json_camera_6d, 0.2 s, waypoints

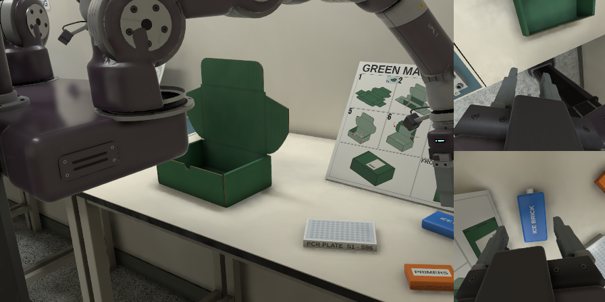R 421 75 860, 20 97 15, -76 25 -60, 78. L -253 -158 1131, 28 95 14, 31 5 -95, 40. Base. Camera 448, -6 -95 -32
{"right": {"position": [0.421, 0.075, 0.860], "rotation": [0.618, -0.002, -0.786, -0.761, 0.249, -0.599], "gripper": 0.078}, "left": {"position": [-0.253, -0.158, 1.131], "rotation": [0.911, -0.306, 0.278, 0.306, 0.048, -0.951], "gripper": 0.040}, "base": [0.000, 0.000, 0.000]}

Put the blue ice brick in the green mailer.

{"right": {"position": [0.421, 0.096, 0.861], "rotation": [0.619, -0.002, -0.786, -0.761, 0.249, -0.599], "gripper": 0.078}, "left": {"position": [-0.255, -0.158, 1.131], "rotation": [0.912, -0.302, 0.278, 0.305, 0.046, -0.951], "gripper": 0.040}, "base": [0.000, 0.001, 0.000]}
